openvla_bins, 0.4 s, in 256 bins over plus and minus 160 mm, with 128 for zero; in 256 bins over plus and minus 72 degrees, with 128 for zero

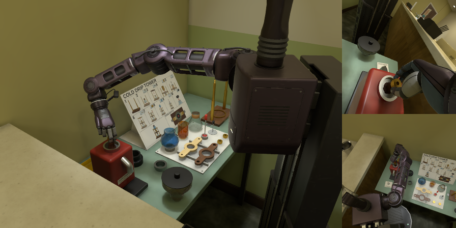R -228 90 1070, 0 87 50, 46 44 -77, 17, tips 13 23 105, 21 53 106, 5 53 105, -8 36 47, -18 35 42. Base. Camera 860, 0 -87 -50

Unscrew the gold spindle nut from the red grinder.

128 128 128 128 130 129 66 127 112 133 129 138 131 128 136 130 128 128 128 128 128 128 128 128 128
